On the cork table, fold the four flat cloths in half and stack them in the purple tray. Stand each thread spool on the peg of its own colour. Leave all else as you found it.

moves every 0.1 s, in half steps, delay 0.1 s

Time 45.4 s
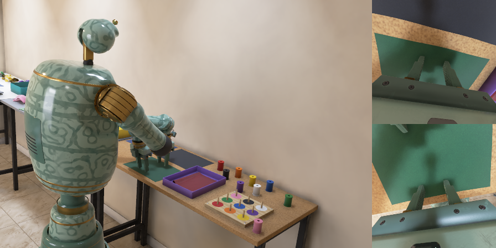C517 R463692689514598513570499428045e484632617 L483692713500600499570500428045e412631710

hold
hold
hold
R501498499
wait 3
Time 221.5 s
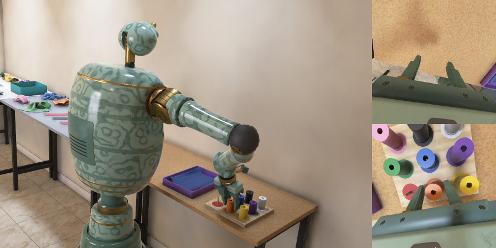C517 R560685599524595522570500428046e550592528 L450654741501600500576500435060e378605735

R500480500
R500476500
R500474500
R500468506
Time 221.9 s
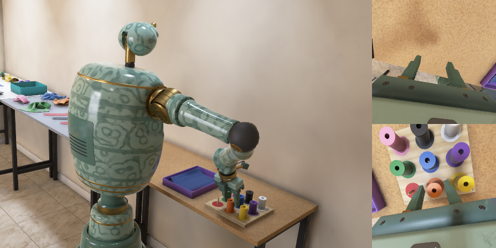C517 R560682599524595522570500428046e549589527 L450654741501600500576500435060e378605735

R499464514500500500503
R500472524
R498482531500500500503
R499490538
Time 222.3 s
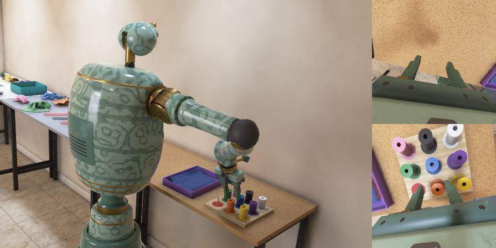C517 R560675602524595522570500428049e549587527 L450654741501600500576500435060e378605735

R499494541
R499496547500498500500
R500494554
R498494561500498500500
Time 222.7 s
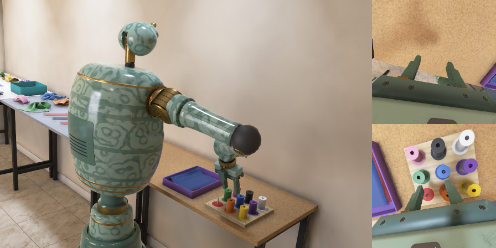C517 R559673611523595522570500429051e553594532 L450654741501600500576500435060e378605735

R498496566500498500503e525538555
R498496569501496499500
R499496571501496499504
R498498572500496500500
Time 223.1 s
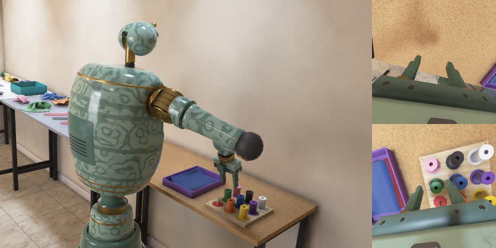C517 R559673624523595523571500430054e558602543 L450654741501600500576500435060e378605735

R497498575500496500500
R497496575500496500500
R496496573500496500500
R496498573501496499500
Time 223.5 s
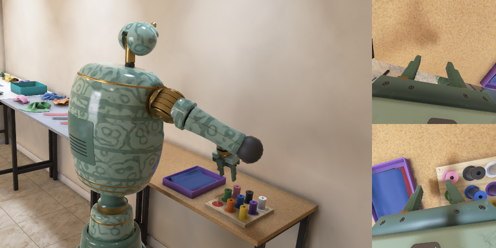C517 R559672640522595523573500432055e561610558 L450654741501600500576500435060e378605735

R498498572501496499500
R496498571
R496498571500496500500
R496498571
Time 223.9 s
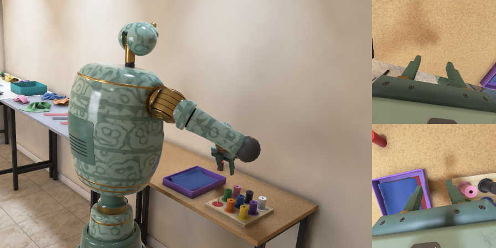C517 R559672656522595524575500434055e562614572 L450654741501600500576500435060e378605735

R496498573501496499500
R493500576501496499500
R493500579500494500500
R493500579
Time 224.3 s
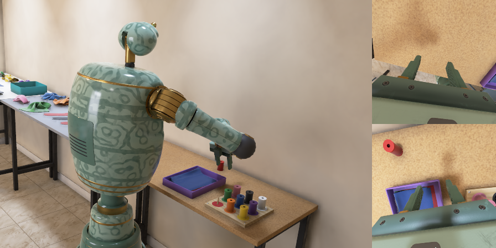C517 R558672671521595525577500436055e560617588 L450654741501600500576500435060e378605735

R492502580501496499500
R493502579501494499500
R495502575
R496502571503496500500
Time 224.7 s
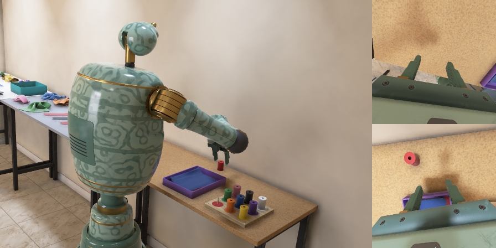C517 R557673689520595525579499439055e556618604 L450654741501600500576500435060e378605735

R497504565503496500500
R501506555
R505506547501498499500
R507506537
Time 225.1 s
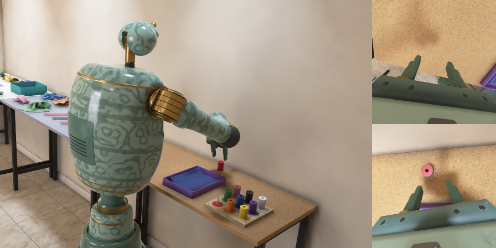C517 R556674703519595526581500441055e550617617 L450654741501600500576500435060e378605735

R508508527
R509520519500498500500
R509534513
R508540509
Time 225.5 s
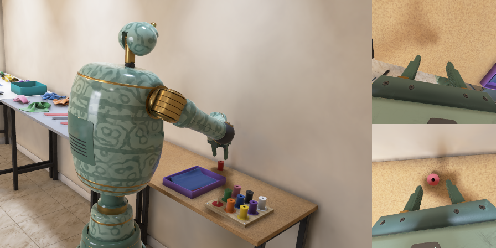C517 R558677709519595526581500442055e545617623 L450654741501600500576500435060e378605735

R505540509
R507534507
R504528507
R504522504
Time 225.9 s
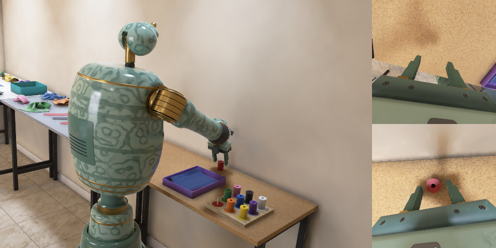C517 R560685711518595526581500442055e541619627 L450654741501600500576500435060e378605735

R504520504
R503516503
R501512504
R501506501
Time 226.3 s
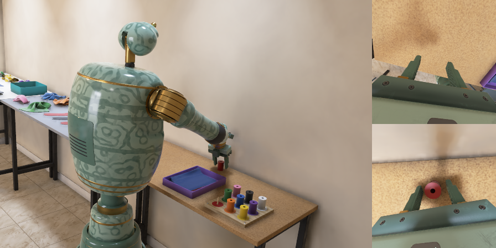C517 R561690713519595527581500442055e538620629 L450654741501600500576500435060e378605735

R501502501
R500500500
hold
hold
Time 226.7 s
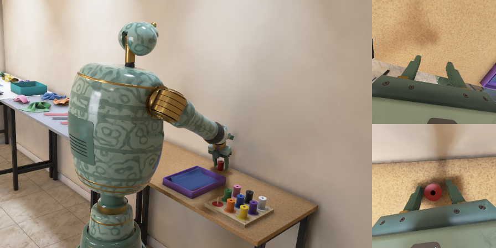C517 R561691713519595527581500442055e537620630 L450654741501600500576500435060e378605735

R500500500500500500495
R499500501
hold
R500498500500500500495
hold
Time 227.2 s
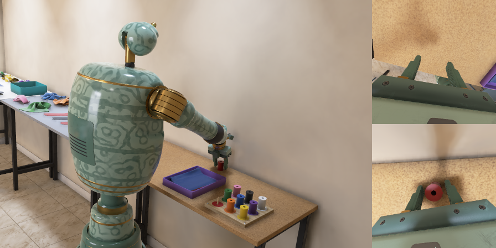C517 R561691713519595527581500442050e536620631 L450654741501600500576500435060e378605735

R499498499500500500495
hold
R499500499500500500495
hold
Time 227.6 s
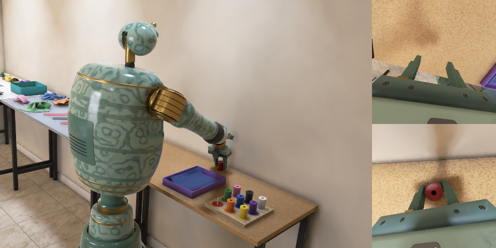C517 R561691713519595527581500442040e536620630 L450654741501600500576500435060e378605735

R500500500500500500495
hold
R500498500500500500495
hold
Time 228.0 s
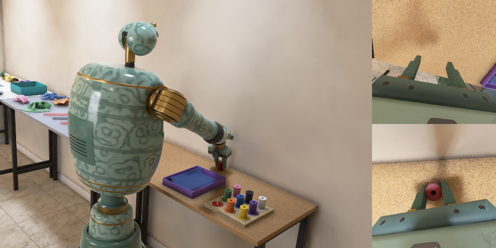C517 R561691713519595526581500442032e536620631 L450654741501600500576500435060e378605735

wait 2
R500496500
R500492500
R500484497
R500478497
R499470499
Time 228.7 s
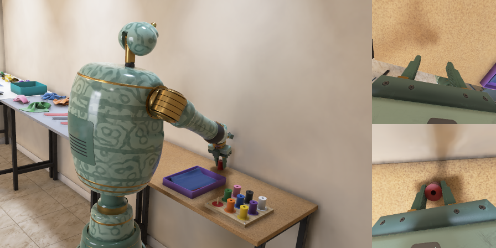C517 R561689713519595526581500442032e537619630 L450654741501600500576500435060e378605735

R499464499
R499456496e525482489
R499450490
R500446479500502500500
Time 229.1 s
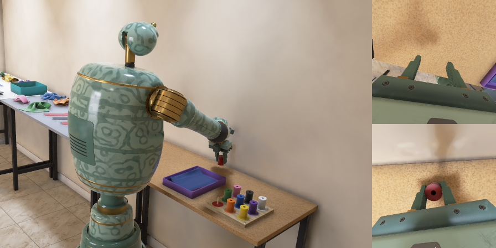C517 R560682713519595527582500442032e541617628 L450654741501600500576500435060e378605735

R497448467
R494456449500504500500
R492468429500508500500
R492484419500510500500
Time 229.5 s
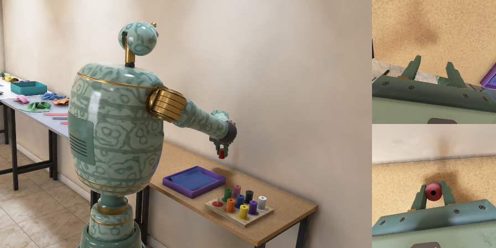C517 R560672706519594527581500441032e549615620 L450654741501600500576499435060e378605735

R490496415499508501500
R490502415499508501500
R490502415499506501500
R489502413499506501500
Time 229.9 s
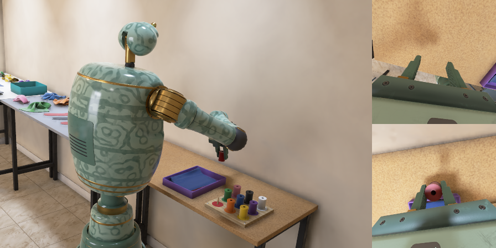C517 R558669689521594526577500436032e557617604 L450654741501600500576499435060e378605735

R489502410499506501500
R491502409499506501500
R491502409500506500500
R489502410500506500500
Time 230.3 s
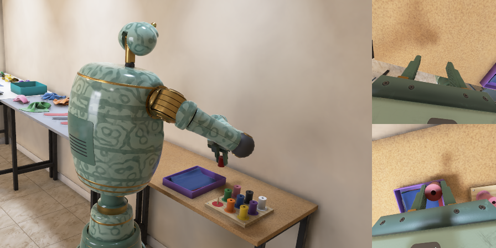C517 R556669670522594525574500433032e561617587 L450654741501600500576499435060e378605735

R489502410499504501500
R489504410499504501500e504478421
R488504412499504501500
R489502413499504501500
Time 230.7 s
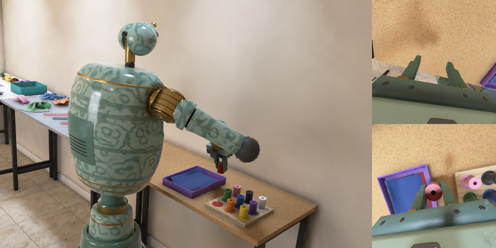C517 R553670652523594524572500430032e562614570 L450654741501600500576499435060e378605735

R490502415
R490504417500502500500
R491504422500502500500
R492502429
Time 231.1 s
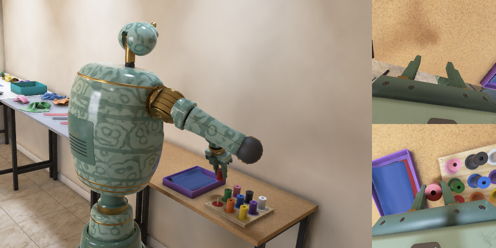C517 R551670634523594523570500429032e560608553 L450654741501600500576499435060e378605735

R492502437
R493504444
R494508452
R495514461
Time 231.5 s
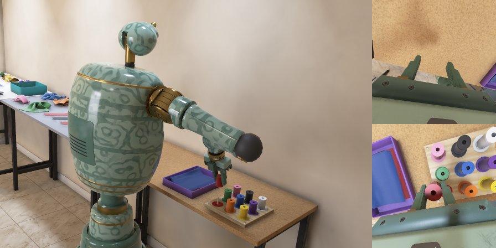C517 R549671620523594523570500429032e556602540 L450654741501600500576500435060e378605735

R496520469
R496520474
R497516479
R498512486
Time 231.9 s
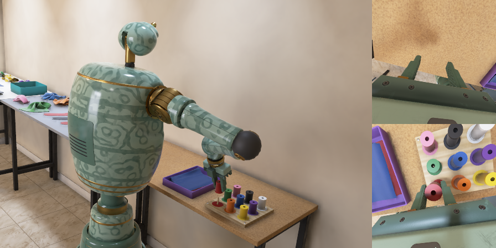C517 R548675613523595523570500428032e554598535 L450654741501600500576500435060e378605735

R499508493
hold
hold
hold
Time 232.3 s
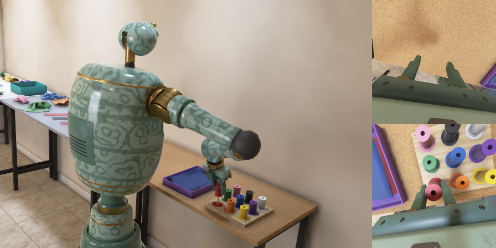C517 R548677611523595523570500428032e553598534 L450654741501600500576500435060e378605735

R499502499
R500504497
R500510497
R500516500
R500520500
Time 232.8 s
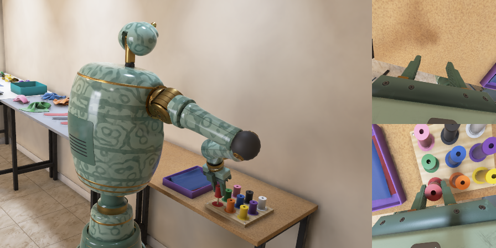C517 R548678611523595523570500428032e553598534 L450654741501600500576500435060e378605735

R500522500
R499522499
R499520499
R500518500
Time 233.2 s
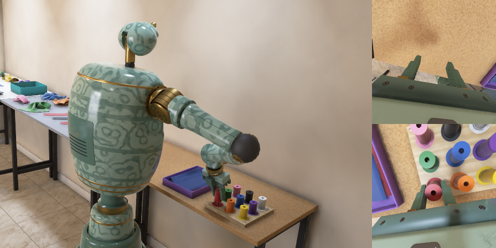C517 R548683611523595523570500428032e553601535 L450654741501600500576500435060e378605735

R499518501
R500514500
R500508500
hold
